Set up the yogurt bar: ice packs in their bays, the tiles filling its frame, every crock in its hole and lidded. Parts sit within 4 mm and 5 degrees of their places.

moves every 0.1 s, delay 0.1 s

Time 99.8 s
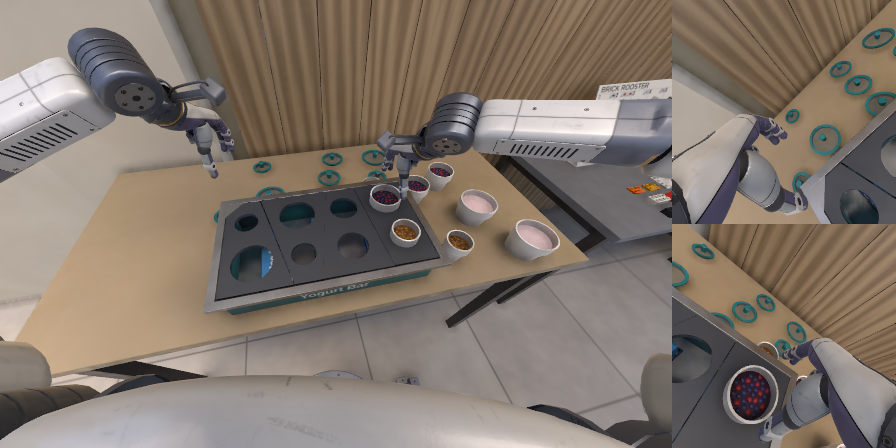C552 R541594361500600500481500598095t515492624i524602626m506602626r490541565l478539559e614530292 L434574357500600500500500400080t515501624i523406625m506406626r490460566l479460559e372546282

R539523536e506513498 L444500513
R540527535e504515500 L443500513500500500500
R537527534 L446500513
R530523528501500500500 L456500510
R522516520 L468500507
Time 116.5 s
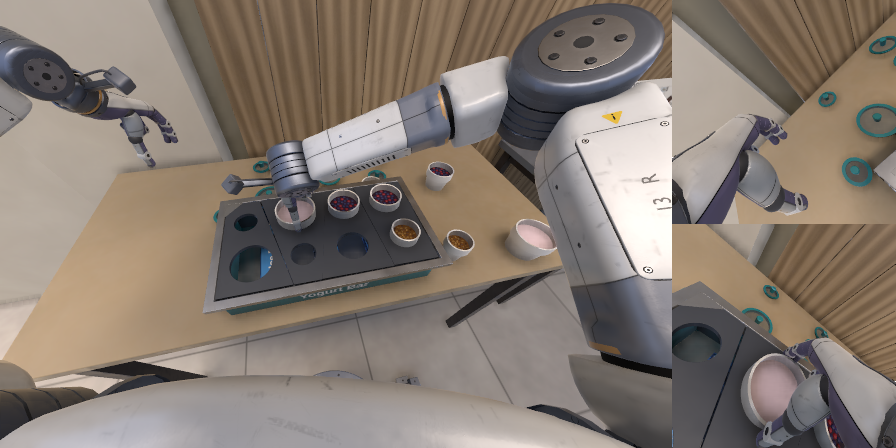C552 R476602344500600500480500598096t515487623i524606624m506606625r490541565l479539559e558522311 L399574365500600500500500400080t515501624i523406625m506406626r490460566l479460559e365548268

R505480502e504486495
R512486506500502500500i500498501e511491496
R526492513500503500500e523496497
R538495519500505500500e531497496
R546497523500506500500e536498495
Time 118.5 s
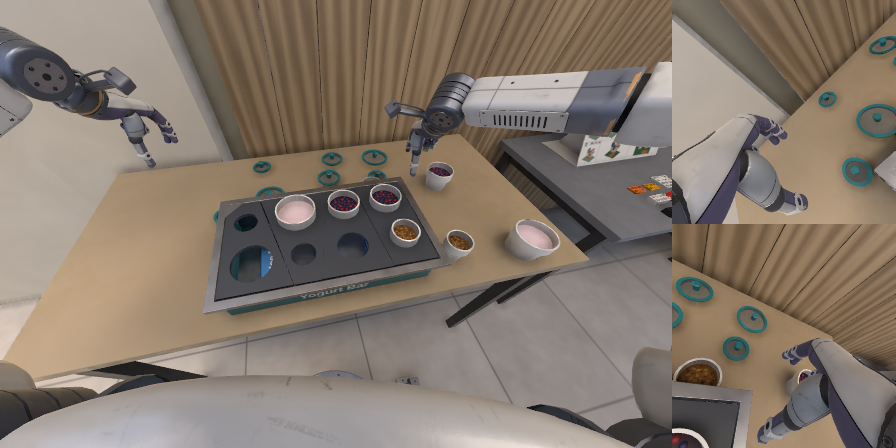C552 R560595385500600499519501598096t515491624i524602625m506602625r490541565l479539559e605526297 L399574365500600500500500400080t515501624i523406625m506406626r490460566l479460559e365548268

R549509525501507500500
R547514523500506500500
R545520522500506500500
R537523518501505499500
R524525512501504499500
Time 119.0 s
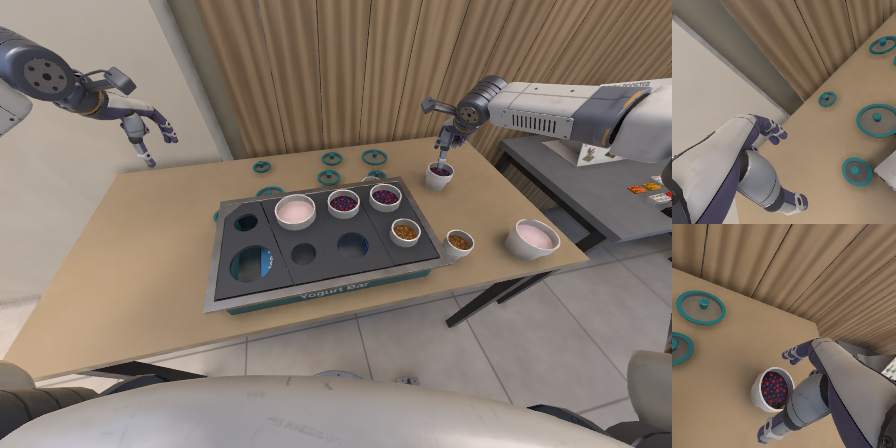C552 R584602397500600499530501595096t515491624i524602625m506602625r490541566l479539559e607535298 L399574365500600500500500400080t515501624i523406625m506406626r490460566l479460559e365548268

R511520506e497510504
R503510502e498502501
hold
hold
hold
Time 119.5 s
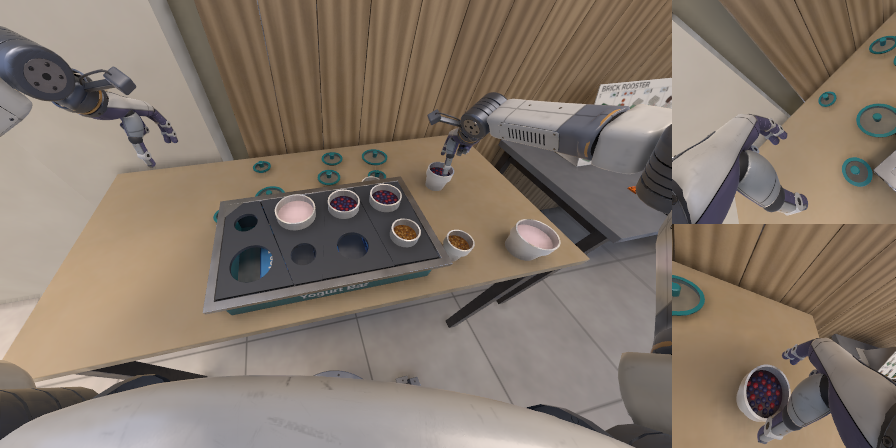C552 R589608399501600500533500595096t515491624i524602625m506602625r490541566l479539559e606538300 L399574365500600500500500400080t515501624i523406625m506406626r490460566l479460559e365548268

R499511501
R498521501500500501500t500507500i500496500m500495500
R498524501t500513500i500490500m500488500
R500517501i500490500m500488500
R500509500t500501500i500501500m501500500
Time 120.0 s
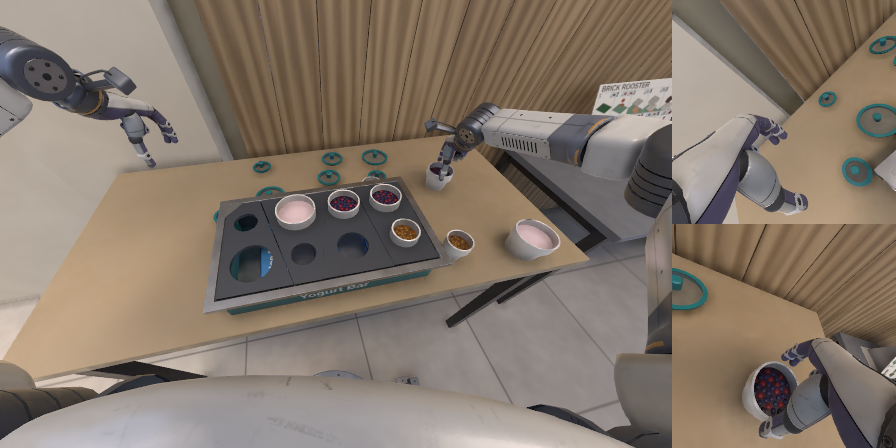C552 R589616399500600500533500595079t515500624i524595626m506594625r490541566l479539559e605542301 L399574365500600500500500400080t515501624i523406625m506406626r490460566l479460559e365548268

Rt501508502i500500501m501500500r500500499l500500499
Rt501517502i499495501m500495500r500500497l500500497
R500501500t501522500i499490501m500490499
Rt500519500r500500497l501500497
Rt500521499i499489500m500488499r500500497
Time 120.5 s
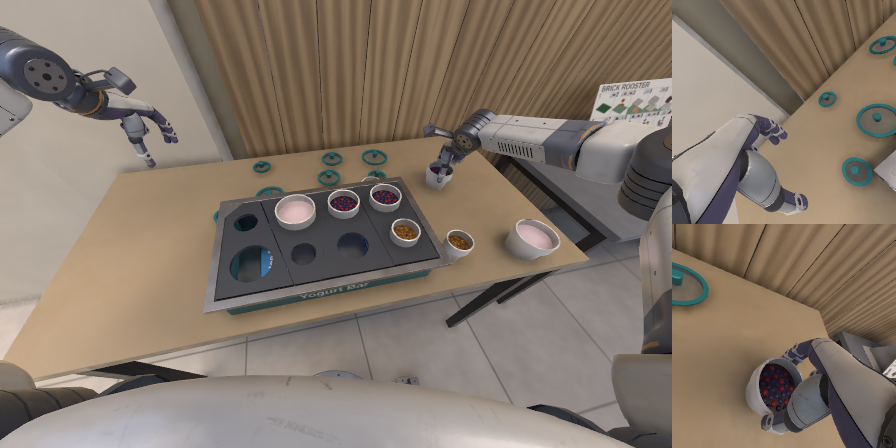C552 R589617399500600500533500595076t515504625i524595626m506594625r490540563l479539556e605542301 L399574365500600500500500400080t515501624i523406625m506406626r490460566l479460559e365548268

Rl501501498
Rr500500497l500500498
R500494500t501521499i500490501l500500498
R499481500m500489500r500501497l500500498
R496466497e504481494
R490454490e506472490
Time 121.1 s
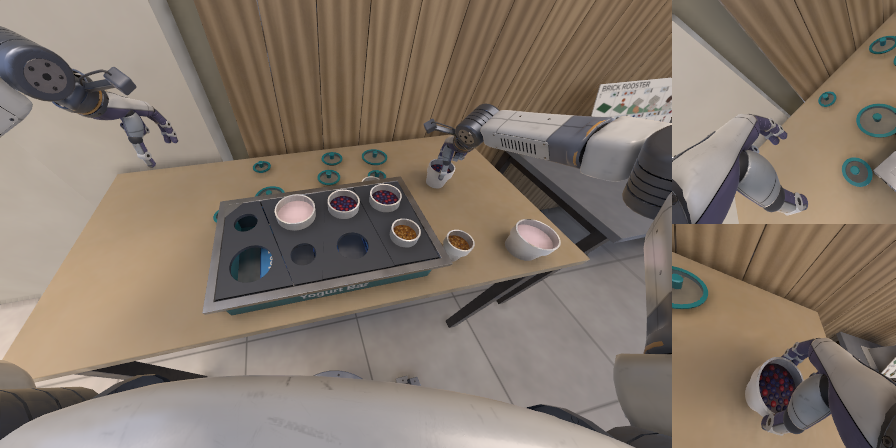C552 R588613399500600500533500595076t515503625i524594626m506594625r491541558l479540552e606541300 L399574365500600500500500400080t515501624i523406625m506406626r490460566l479460559e365548268

R482452481r499501499l500501499e508469487
R475457474e508471486
R470466469e507474486
R467472466r500501499l500501499e506477486
R465478464e504480488
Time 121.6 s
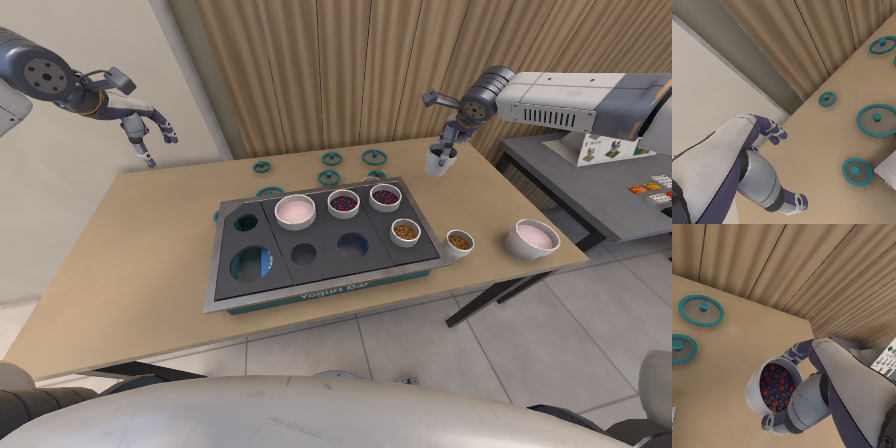C552 R575591386500600500533500595076t515503625i524594626m506594625r490542556l478541551e610525292 L399574365500600500500500400080t515501624i523406625m506406626r490460566l479460559e365548268

R463481463e501482490
R463484462e499483492
R462486462e497484494
R462487461e494484496
R462488462e491484498
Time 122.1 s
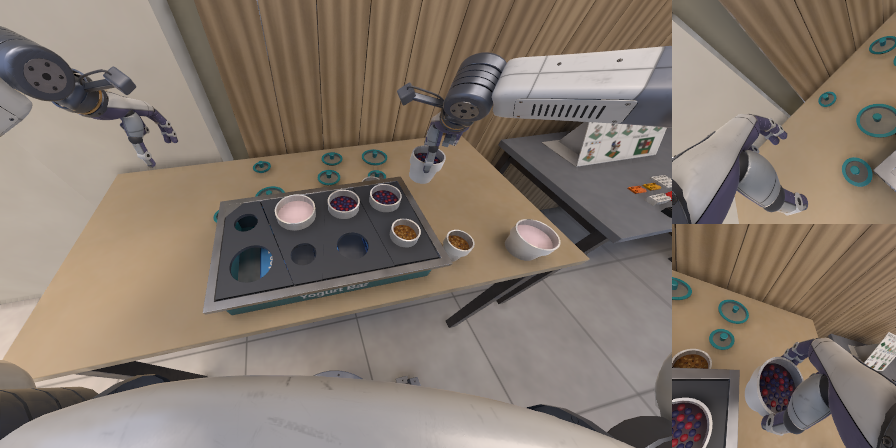C552 R556583366500600501533499594076t515503625i524594626m506594625r490543556l478542551e609516288 L399574365500600500500500400080t515501624i523406625m506406626r490460566l479460559e365548268

R462489462e489484499
R462490461e486484501
R461491460e484484502
R461491461i498489501e480483504
R462494461e477484505
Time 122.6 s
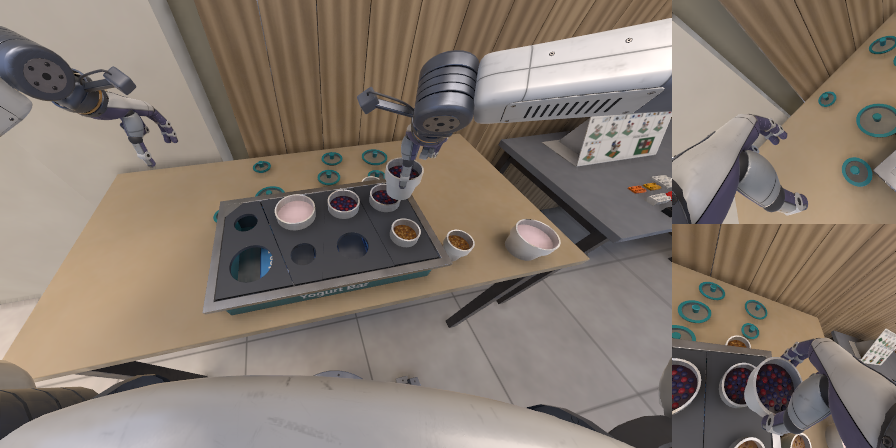C552 R538578348500600501533499595076t515503625i525594626m506593625r490543556l478542551e604509288 L399574365500600500500500400080t515501624i523406625m506406626r490460566l479460559e365548268

R461496460e474484506
R462500461e471486508
R462505462e467487509
R465513464e465492512
R470522469e465499514
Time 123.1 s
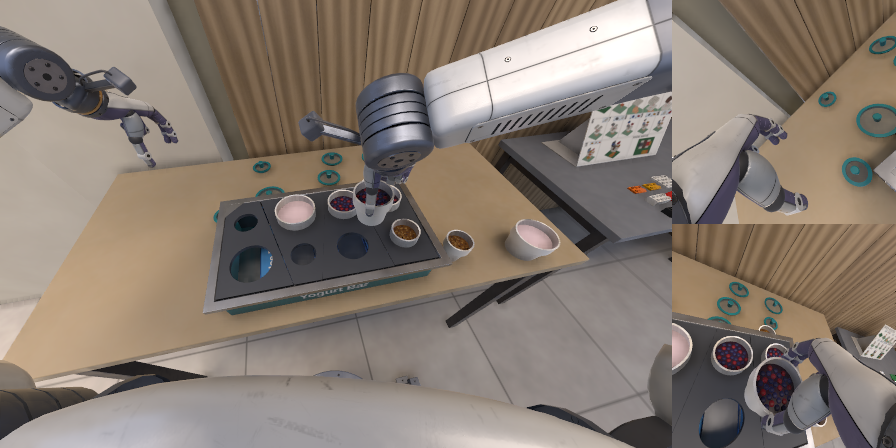C552 R517579327500600501533499595076t515503625i524594626m506593625r490543556l478542551e586501293 L399574365500600500500500400080t515501624i523406625m506406626r490460566l479460559e365548268

R479526479e472504515
R488526489e480508513
R495519496499500501500e490507509
R499509498
hold
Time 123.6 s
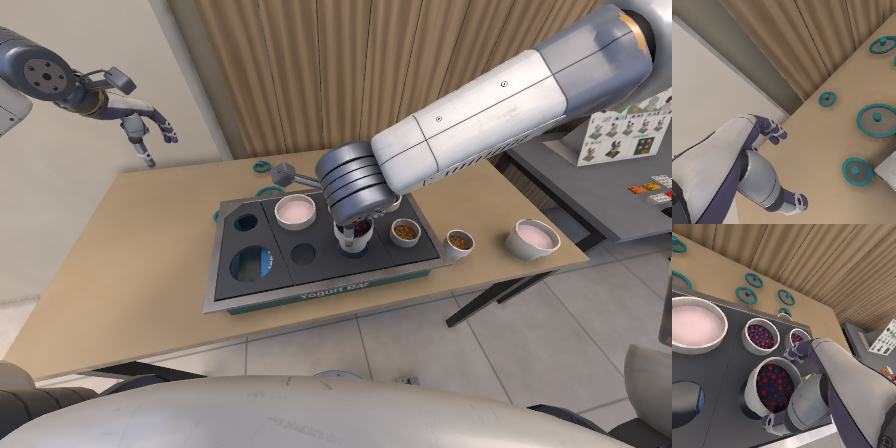C552 R511590320499600500533501595076t515503625i524594626m506593625r490543556l478542551e577503299 L399574365500600500500500400080t515501624i523406625m506406626r490460566l479460559e365548268

hold
hold
R502507500
R503515500
R502522499
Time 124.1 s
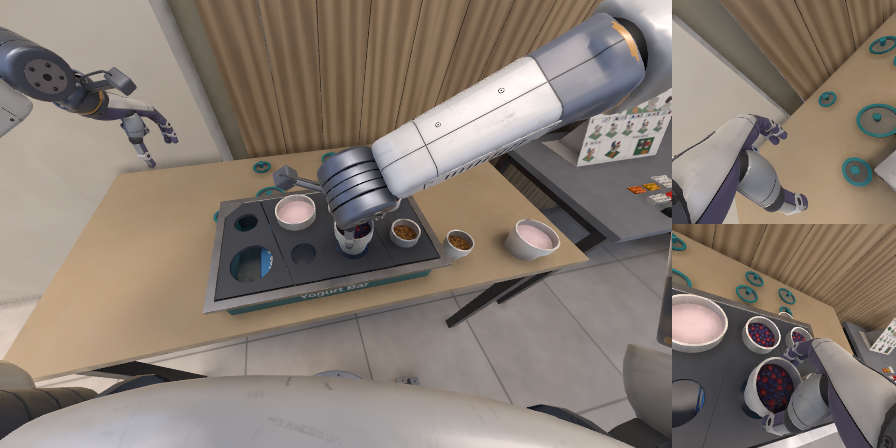C552 R512593320499600499533501595076t515503625i524594626m506593625r490543556l478542551e577505300 L399574365500600500500500400080t515501624i523406625m506406626r490460566l479460559e365548268

R501523500
R500521499
R500517500t501515500i498491501m501492500e497515509
R500512500t500505500i499497500m500497500e499513507
R500508500t500499500i500501500m500501500
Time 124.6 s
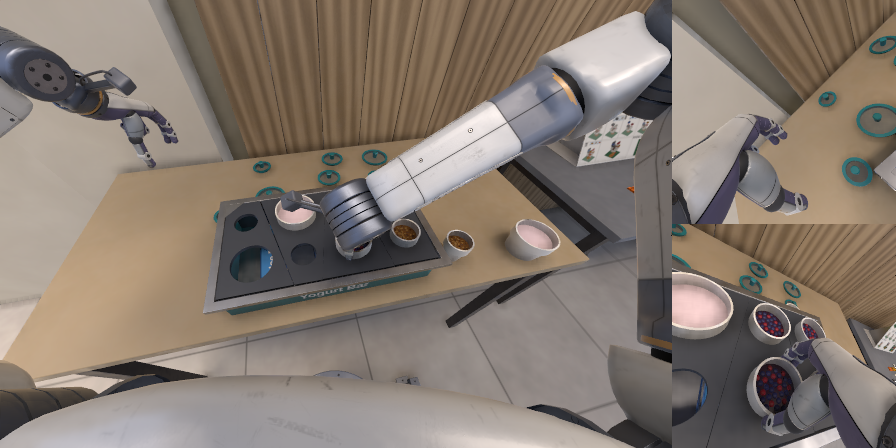C552 R512602320499600499533501595076t515503625i524594626m506593626r490543556l478542551e575510304 L399574365500600500500500400080t515501624i523406625m506406626r490460566l479460559e365548268

R500503500t500497500i500503500m500503500
Ri500504500m500504500
Ri500502500
Rt500497500m500502500r500498502l500499501
Rt500497500r500498506l501498505
Rt500497500r500500505l500499504
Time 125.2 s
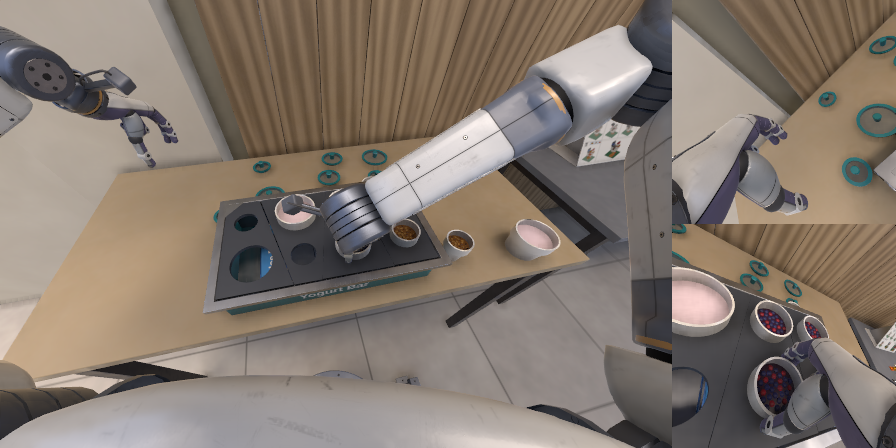C552 R512603320499600500533501595084t515499625i524598626m506598626r490542556l478541551e574512305 L399574365500600500500500400080t515501624i523406625m506406626r490460566l479460559e365548268

R500498500t500496500i500502500m500503500r500500503l501499506
R500489500r500500502
R501480500t500503500i500495500m500496500r500499505l501499504
R502479501500499500500t500503500i500495500m500496500l500500502
R506485504500497500500t500503500i500496500m500496500
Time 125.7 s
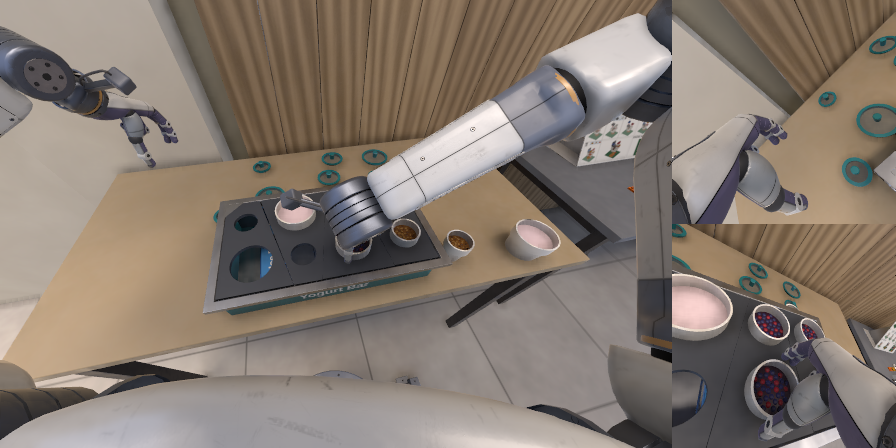C552 R512598320499600500533500595086t515496625i524596626m506597626r490540565l479539559e577509303 L399574365500600500500500400080t515501624i523406625m506406626r490460566l479460559e365548268

R517490511500493500500i500501500m501500500
R530493518500489500500t500505501i499498500m500497500r500500499
R541496521500485500500t500502500i500499500m500499500r499500500e557505476
R547498520500483500500t500505501i500497501m500497500r500500499l500500499e562509469
R549499518500482500500t500499499i500501500m500500499r500500501l501500500e563513463
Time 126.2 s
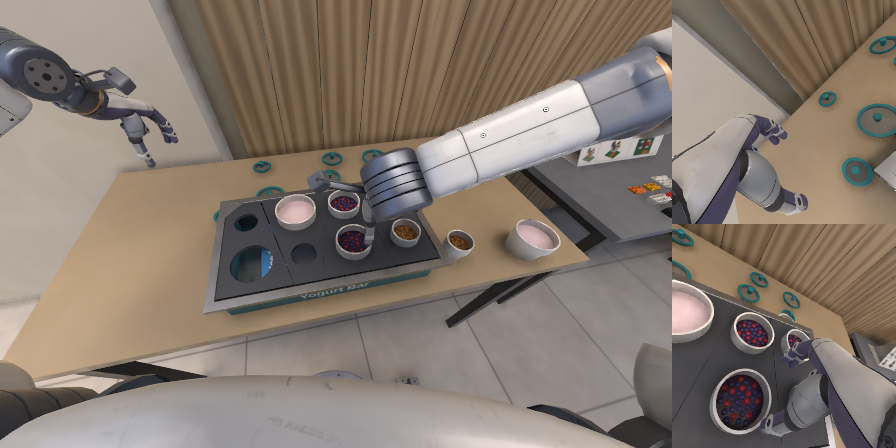C552 R525594327500600499515501599079t515500625i524594626m506594626r490540566l479539559e600511293 L399574365500600500500500400080t515501624i523406625m506406626r490460566l479460559e365548268

R549499515500481500500t500504500i500497500m500496500r501500500e561518458
R549500511501481500500t500512501i499493500m500493500r500500497l500500498e560528454
R549501507501481500500t500498499i500501499m500501500r500500501l499500500e556537452
R551503502500481499500m500504500r500500501l500500501e551544449
R552504499500481499500m500505500r500500502e542542447
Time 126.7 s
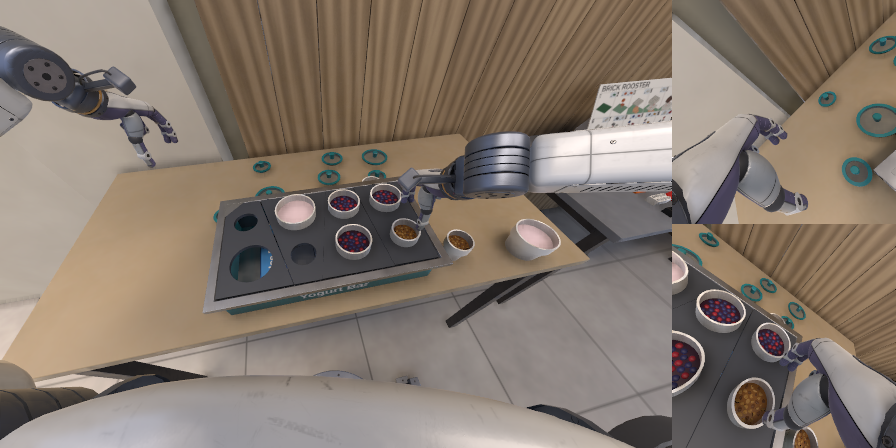C552 R550594334500600500482500598071t515505625i523591626m506591625r490540565l478539559e629526269 L399574365500600500500500400080t515501624i523406625m506406626r490460566l479460559e365548268

R553509496501481500500e533543446
R551513493501482500500e525537448
R546521490500484499500
R537526490500487499500
R523527493500491500500
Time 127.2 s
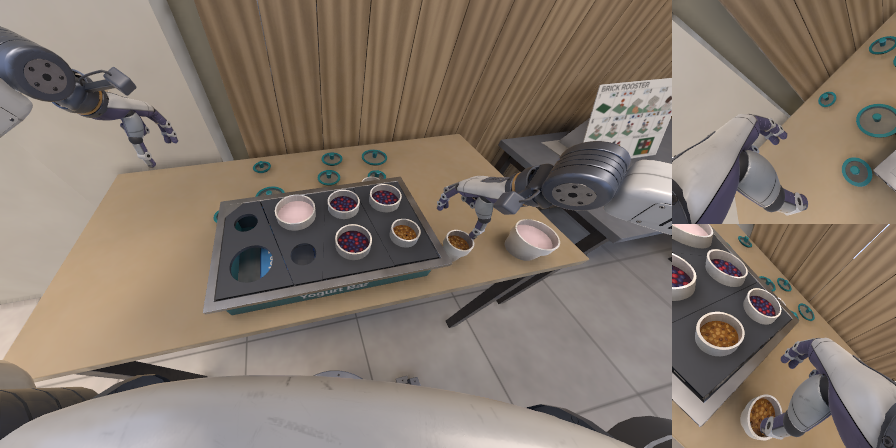C552 R575601330500600500453500588079t515500624i524594625m506594625r490540566l479539560e641544245 L399574365500600500500500400080t515501624i523406625m506406626r490460566l479460559e365548268

R511523497
R503513499500498499500
hold
hold
R499510500
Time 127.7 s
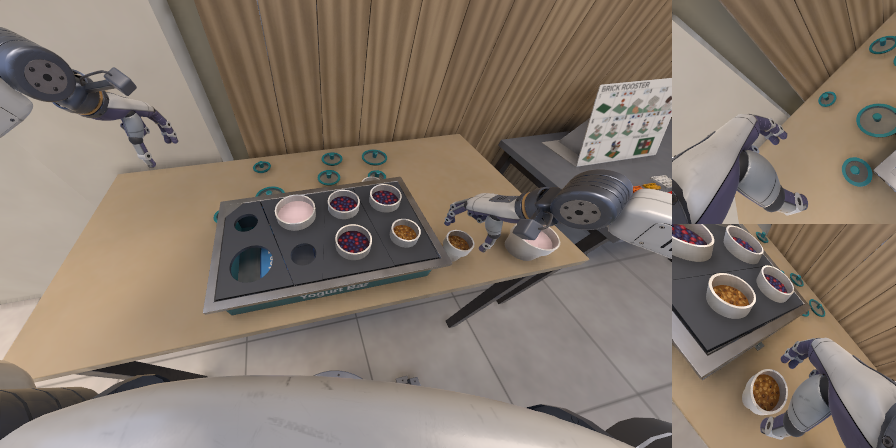C552 R580609329500600500448500585079t515500624i524594625m506594625r490540566l479539560e641546243 L399574365500600500500500400080t515501624i523406625m506406626r490460566l479460559e365548268

R499520500500501501500t500507500i500492500m500494500
R500522500t500513500i500487500m500488500
R500516501t500506500i500493500m500489500
R500509500t500505500i500495500m500495500
Rt500505500i500497500m500500499
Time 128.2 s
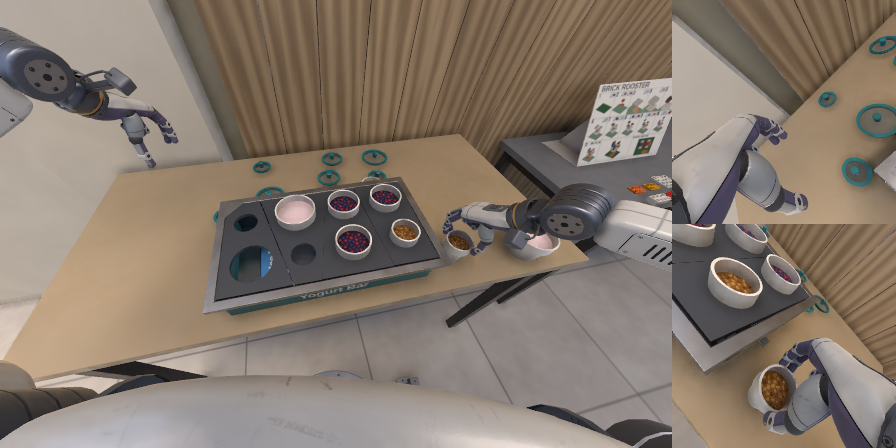C552 R580617329500600500449500586063t515507624i524585625m506584625r490540566l479539560e641547245 L399574365500600500500500400080t515501624i523406625m506406626r490460566l479460559e365548268

Rt501515499i499493500m500496499r500500498l500500498
R500501500t502523498i499489500m500491499r500500497
Rt502524497i499487499m500489498r500500497l501500497
Rt502525497i499485499m500488498r500500497
R500499500r500500497l501501497
